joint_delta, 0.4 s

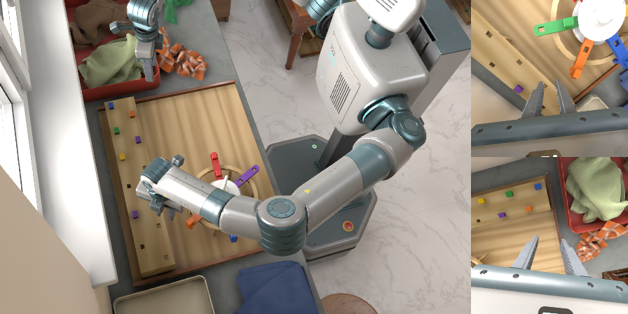R joints 114 44 -118 102 -75 76 73, 612 -274 222, 0 0 -100, -36 -93 0, 52. L joints 105 27 -121 87 106 -68 107, 673 173 140, -1 0 -100, -80 59 1, 28. Torso joints 655. Base. Camera 717 677 1465, -20 -42 -89, -95 29 7

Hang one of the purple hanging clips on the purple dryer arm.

R501500500500501501500500 L450399493297552496693500 B500500500
